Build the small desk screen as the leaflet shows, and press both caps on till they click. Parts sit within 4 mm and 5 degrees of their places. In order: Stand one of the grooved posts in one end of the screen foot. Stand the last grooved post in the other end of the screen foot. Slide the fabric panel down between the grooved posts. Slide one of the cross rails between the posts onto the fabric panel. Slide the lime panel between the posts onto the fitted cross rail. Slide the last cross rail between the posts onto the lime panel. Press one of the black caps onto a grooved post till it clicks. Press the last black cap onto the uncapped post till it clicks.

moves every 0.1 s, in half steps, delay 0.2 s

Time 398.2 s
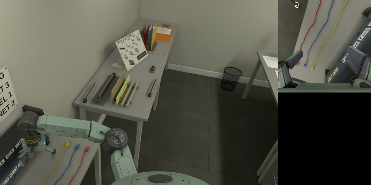C536 R404733423500600500402500479120e491696425

hold
R508500497
R520500494
R542500490
R561500486
R564500485
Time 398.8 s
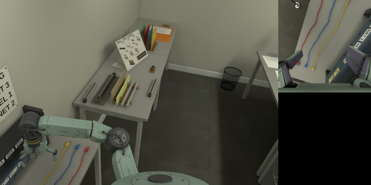C536 R408734422500600500402500479120e495695427

R550498487
R528500491
R511500496
hold
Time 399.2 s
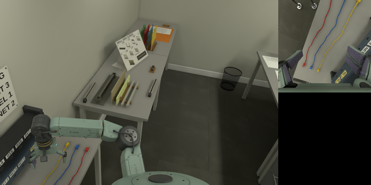C536 R418733419499600500402500479120e505695429

hold
hold
B501499500
B502498501
B504496502
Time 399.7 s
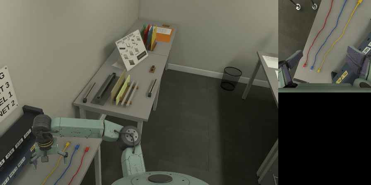C536 R418733419500600500402500479120e505695429

B507493502
B509491503
B511488504
B514486505
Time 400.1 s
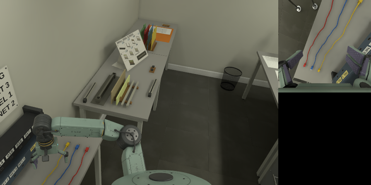C536 R419733421500600500402500479120e506695432

B516484505
B518482506
B520480507
B522478508
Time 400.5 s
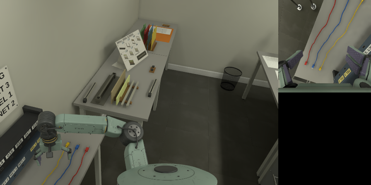C536 R422734426500600500403500477120e509695439

B524476509
B526474509
B529472510
B531470511
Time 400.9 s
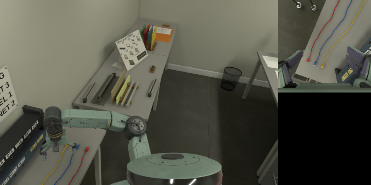C536 R426734435500600500403500475120e513695450

B532468511
B533467512
B535465512
R500500500 B537464513
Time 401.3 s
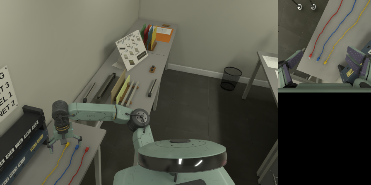C536 R431734446500600500404500472120e518695465

B539461514
B540460514
B542459514
B543458515
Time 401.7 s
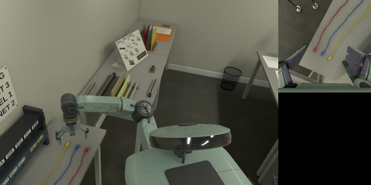C536 R438733462500600500405500468120e523695482

B544457515
B545456516
B545456516
B546455516
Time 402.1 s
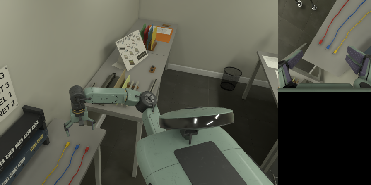C536 R443733477500600500407500464120e528695503

B547453516
B549452517
B549452517
B549452517
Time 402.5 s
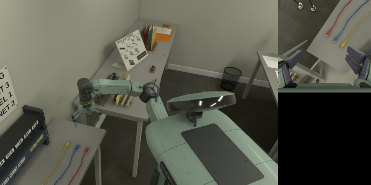C536 R449733496500600500408500460120e533695525

B550451517
B549452517
B551450518
B550451518
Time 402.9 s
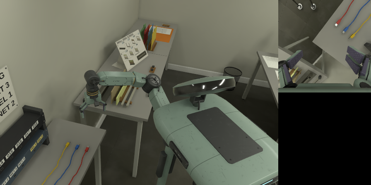C536 R454733515500600500410500456120e536695549

B549452517
B549452517
B549452517
B549452517
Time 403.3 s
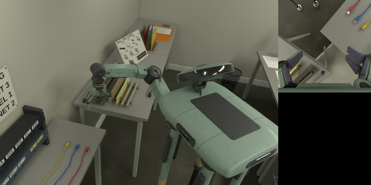C536 R458733535500600500413500451120e539695573

B549452517
B547454516
B547454516
B545456516
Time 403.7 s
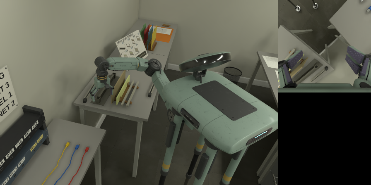C536 R461733555500600500415500447120e540695597

B544457516
B543458515
B542458515
B542459514
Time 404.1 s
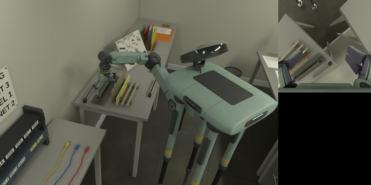C536 R463734573500600500418500443120e540695618

B540461514
B538462513
B537463513
B535465512
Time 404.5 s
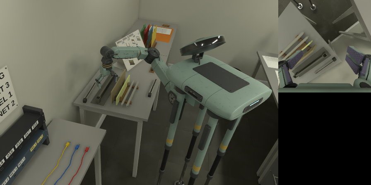C536 R464734592500600500420500440120e539695638

B533468512
B531469511
B530471510
B528472510
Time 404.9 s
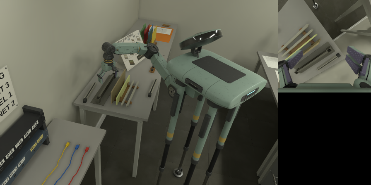C536 R465734606500600500422500437120e538695655

B526474509
B524476509
B521478507
B520480507
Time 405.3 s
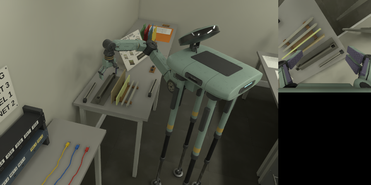C536 R465733617500600500424500435120e537695667

B517483506
B516485506
B513487505
B511489504
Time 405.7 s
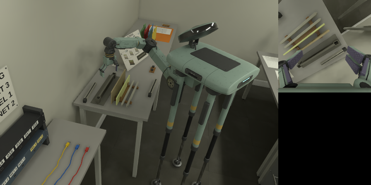C536 R464734625500600500425500434120e535695676

B508492503
B506494502
B504496501
hold
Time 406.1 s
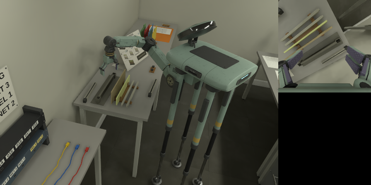C536 R464734628500600500426500433120e535695681

hold
hold
R513506506497504501460
R528516515493510501460
